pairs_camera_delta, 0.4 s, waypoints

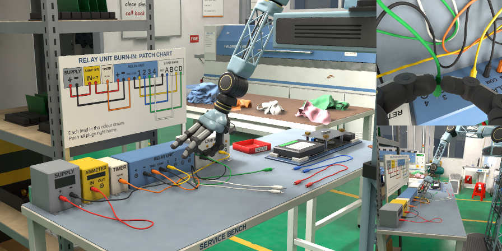R 47 105 1809, -40 90 19, -75 -20 -63, 4, tips 0 -16 158, 30 95 176, 0 12 161, -30 108 170. Base. Camera 571, -1 -98 -21

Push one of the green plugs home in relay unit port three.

position x=-23 y=+35 z=+12 rotation rx=-0.4 ry=-8.3 rz=-1.3 grip=-4 thumb thumb_x=+0 thumb_y=+12 thumb_z=-8 index index_x=+0 index_y=+0 index_z=+0 middle middle_x=+0 middle_y=-18 middle_z=-11 ring ring_x=+0 ring_y=+0 ring_z=+0 | base forward=+0 left=+0 turn_left=+0.0
